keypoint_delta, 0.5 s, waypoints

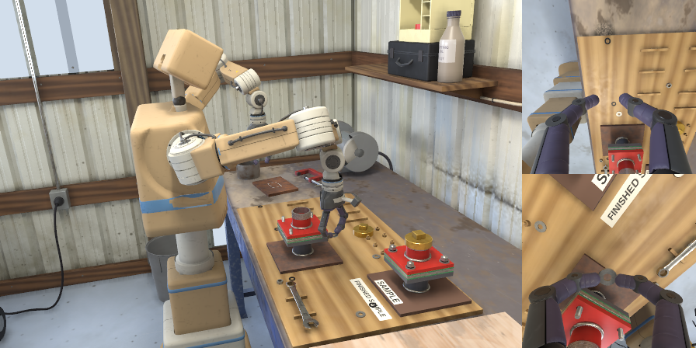R 170 603 1200, 0 100 -1, -68 -1 -74, 18, tips 0 -19 131, 0 15 131. L -33 498 1662, 0 100 0, 98 0 21, 27, tips 0 22 146, 0 -21 147. Base. Camera 740, -2 32 95, 100 7 0

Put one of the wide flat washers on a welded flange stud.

R474466589486500492511501508t500506497i500491496 L500500501495501498504501500t500500499i500499500 B500500500
